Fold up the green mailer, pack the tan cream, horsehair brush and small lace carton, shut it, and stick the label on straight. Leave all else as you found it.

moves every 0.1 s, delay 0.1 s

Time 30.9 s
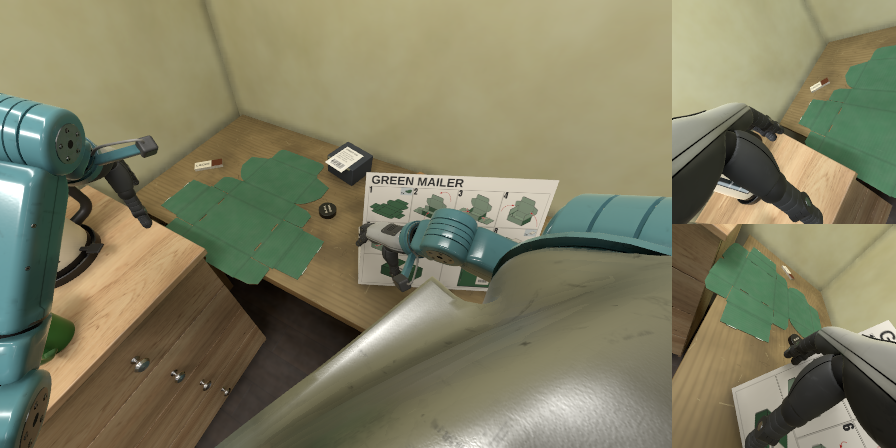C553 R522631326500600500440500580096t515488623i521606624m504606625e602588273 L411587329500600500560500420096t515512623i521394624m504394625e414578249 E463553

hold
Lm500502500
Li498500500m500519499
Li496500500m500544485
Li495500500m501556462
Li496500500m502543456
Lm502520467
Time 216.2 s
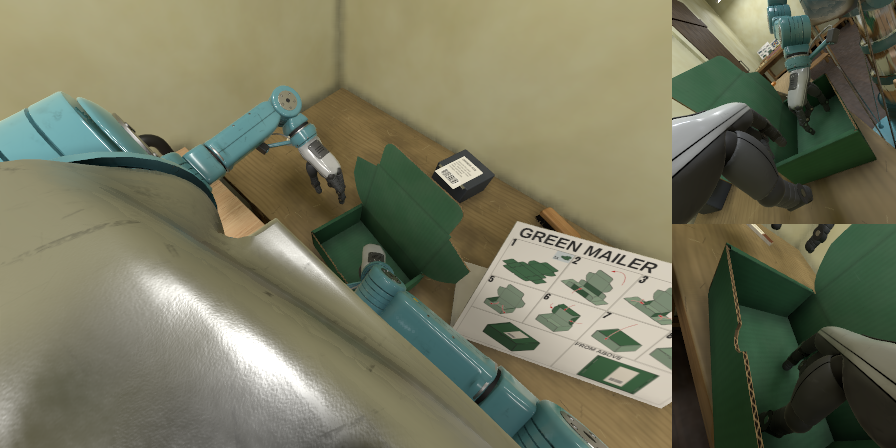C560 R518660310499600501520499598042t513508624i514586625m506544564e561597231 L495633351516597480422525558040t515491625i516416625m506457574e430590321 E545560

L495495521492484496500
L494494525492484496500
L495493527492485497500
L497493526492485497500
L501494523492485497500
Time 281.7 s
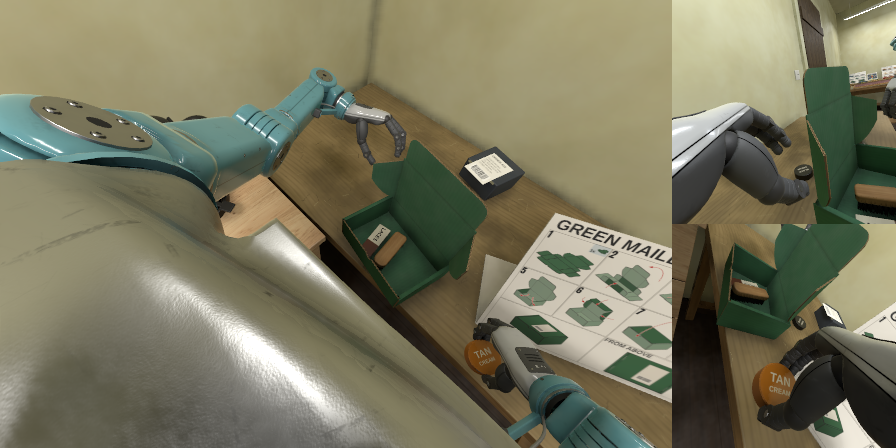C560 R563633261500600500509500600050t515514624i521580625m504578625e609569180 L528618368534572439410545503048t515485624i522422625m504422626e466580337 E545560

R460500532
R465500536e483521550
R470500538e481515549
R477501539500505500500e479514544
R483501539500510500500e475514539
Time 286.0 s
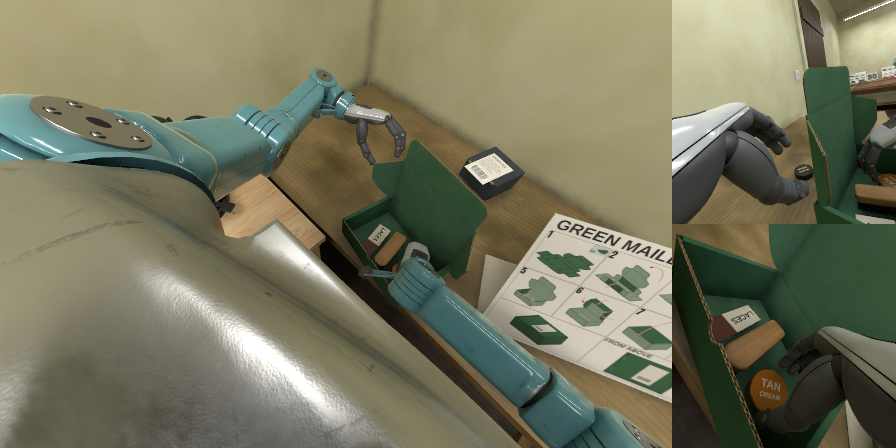C560 R540651308500600500549500587058t516510624i521583625m504583626e574592229 L528618368534572439411545503048t515485624i522422625m504422626e466580337 E545560

R500451504505498499500t500508500i500495500m500494500e513488505
R499449507510495500500t500502500i500497500m500496500e515488502
R499449508514493500500t500503500e517489498
R499450509517492499500t500501500i500498500m500498500e516489497
R498451507518494499500t500506499i500495499m500497499e515491496
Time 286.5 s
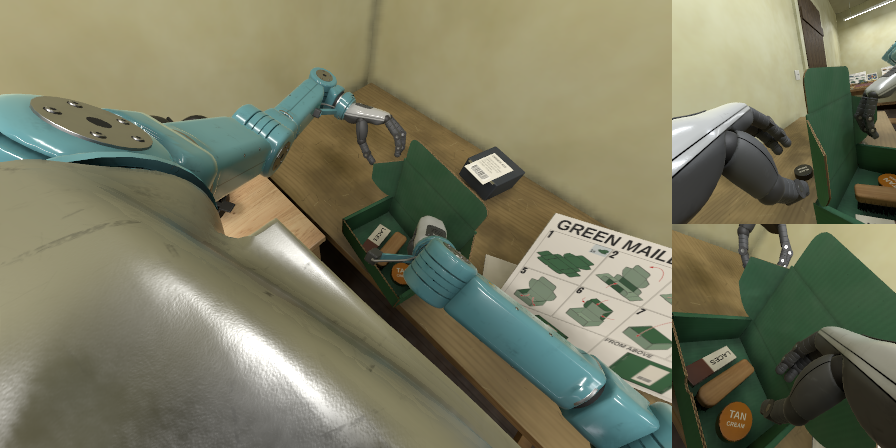C560 R540625311500599513544488589037t516520624i521572625m504572626e582586231 L528618368534572439411545503048t515485624i522422625m504422626e466580337 E545560

R498453504518497500500t500501500i500499500m500499500e512494494
R500456500519500502500i500501500e509498492
R501459498519503502500m500501500e506501491
R503465497519505503500e503504491
R505469500517507502500
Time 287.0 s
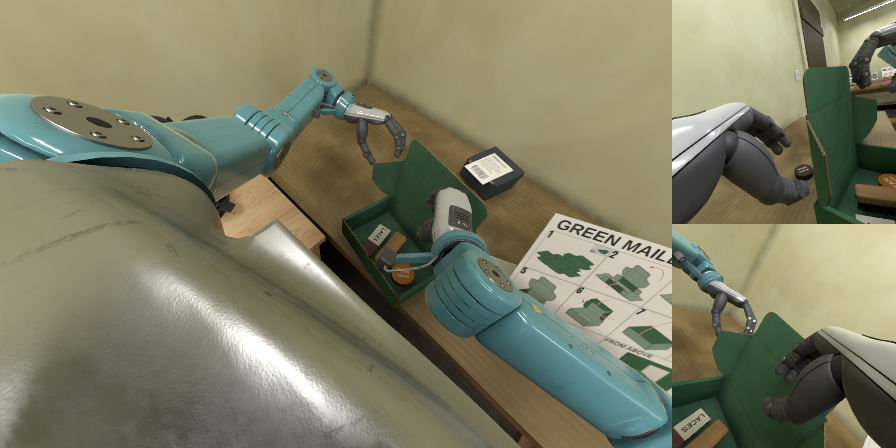C560 R540600314498589546541459581033t516523624i521571625m504571625e588584228 L528618368534572439411545503048t515485624i522422625m504422626e466580337 E545560

R509475505512511501500
R512479510508516500500
R515484515505519500500
R517486517505520499500
R518487518505520499500e482495522
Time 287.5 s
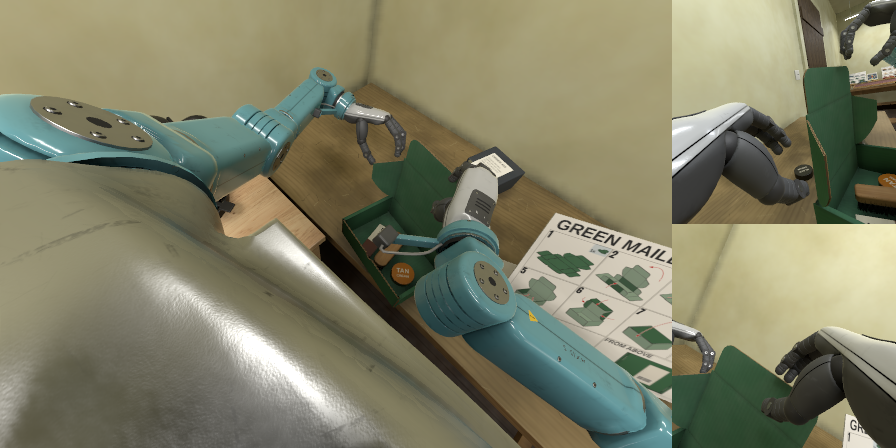C560 R546587318510578562558445560034t515522624i521571625m504571625e583585231 L528618368534572439411545503048t515485624i522422625m504422626e466580337 E545560

R517488516504518499500e484493521
R511492510502512499500e489495514
R504497504
hold
hold
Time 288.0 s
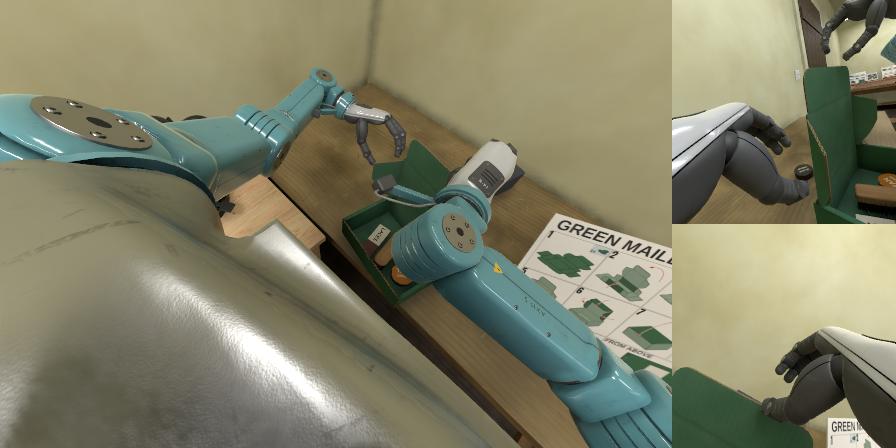C560 R553582324526574562570441541034t515522624i521571625m504571625e576584239 L528618368534572439411545503048t515485624i522422625m504422626e466580337 E545560

R500512501t500503500i500498500m500498500
R501523502t500506500i500496500m500495500
R501528501i500496500
R501526500t500505500i500496500m500495500e500507491
R501517500t500504500i500496500m500495500e501503495
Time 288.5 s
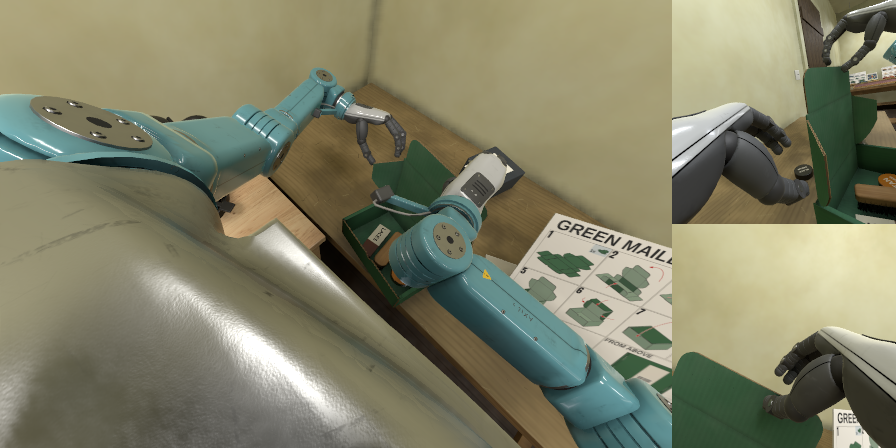C560 R553589324526574562570441541026t516527624i521568625m504567625e576586236 L528618368534572439411545503048t515485624i522422625m504422626e466580337 E545560

Rt499504500i500496500m500495500
Rt499504500i500496500m500495500
Rt500504500i500496500m500495500
Rt500505500i500496500m500495500
Rt500505500i500495500m500495500
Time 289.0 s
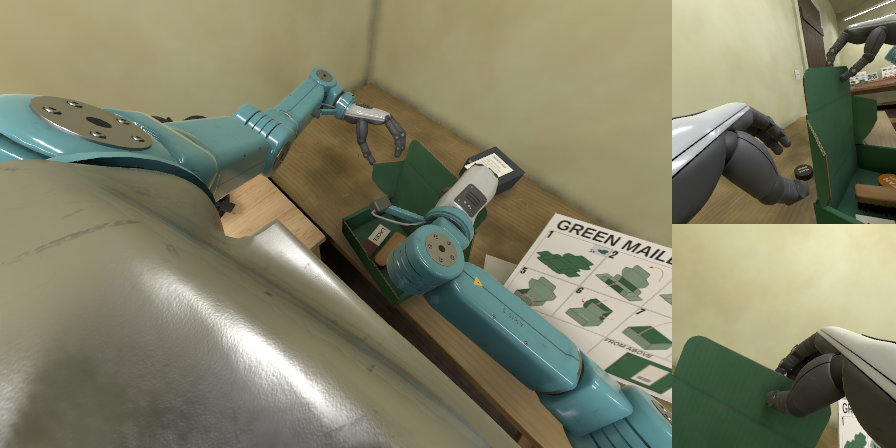C560 R553594325526574562570441541014t515533625i521563625m504560625e576587235 L528618368534572439411545503048t515485624i522422625m504422626e466580337 E545560

Rt500505500i500495500m500495500
Rt500505500i500495500m500495500
Rt500505500m500495500
Rt500505498i500497499m500499499
R498500499501500500500t501514494i499491496m500498497
